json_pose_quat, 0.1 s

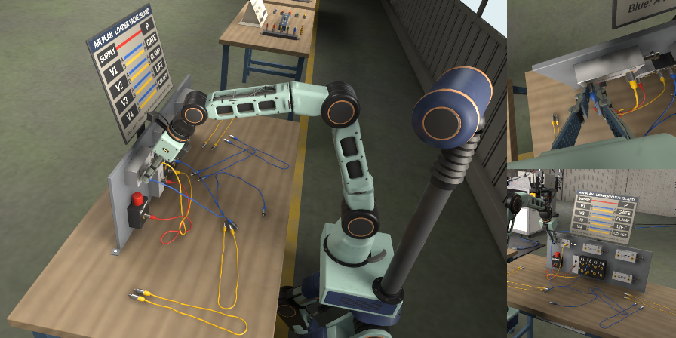R 655 34 248, 49 -2 -87, -3 -100 0, 12. Base. Camera 289 886 955, 6 -81 -59, -98 -15 11
{"arm": {"position": [0.655, 0.034, 0.248], "rotation": [0.006, 0.967, -0.015, 0.256], "gripper": 0.012}, "base": [0.000, 0.000, 0.000]}

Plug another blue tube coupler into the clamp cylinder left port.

{"arm": {"position": [0.653, 0.035, 0.248], "rotation": [0.005, 0.968, -0.016, 0.250], "gripper": 0.027}}
